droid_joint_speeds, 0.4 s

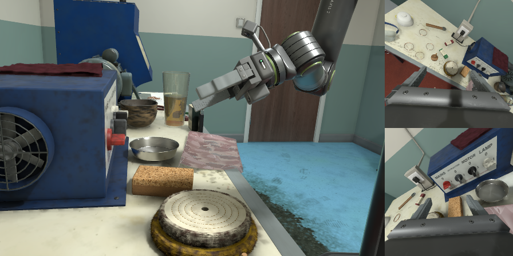R joints 0 9 107 -41 -62 -99, 517 -417 158, 63 -66 -41, -77 -49 -41, 86. L joints 57 -20 80 11 -95 -172, 641 -126 392, 43 -53 -73, -48 -82 31, 110. Torso joints 788. Camera 1009 -169 251, -85 -46 -26, -48 87 5

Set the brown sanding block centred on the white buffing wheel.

[0.46, 0.12, -0.60, 0.52, -0.40, -0.35, 0.22, 0.00, 0.00, 0.00, 0.00, 0.00, 0.00, 0.00, 0.000]
